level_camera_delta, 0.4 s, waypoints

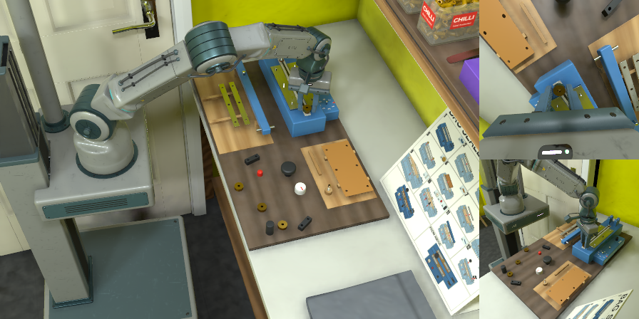R 185 1278 1289, 0 100 0, -98 0 20, 28. Camera 1383, 0 76 65, 100 0 0

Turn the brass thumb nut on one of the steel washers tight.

R500500500500396500500
